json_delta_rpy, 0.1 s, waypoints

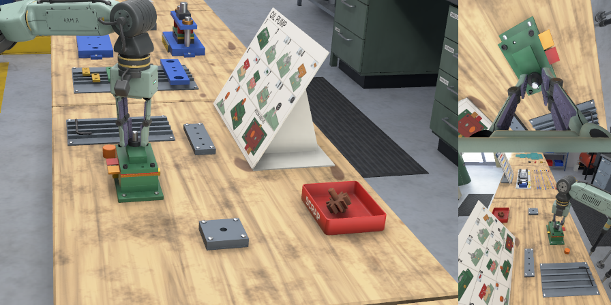R 661 50 95, 0 0 -100, -86 51 0, 26. Base. Camera 388 -1304 668, 31 86 -40, 95 -32 4

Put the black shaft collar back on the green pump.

{"arm": {"position": {"x": 0.0, "y": 0.0, "z": -0.2}, "grip": 0.35}, "base": {"forward": -0.3, "left": 0.1, "turn_left": 0.0}}
